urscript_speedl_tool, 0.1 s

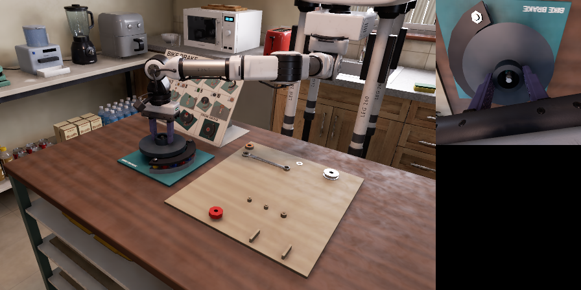R -166 455 909, 0 100 0, -94 1 35, 46. Base. Camera 536, 1 46 89, 100 -2 0

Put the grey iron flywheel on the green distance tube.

speedl(in_tool([0.002, 0.003, 0.038, 0.00, 0.00, 0.00]), a=5)
rq_move(171)
set_base([0.000, 0.000, 0.00])
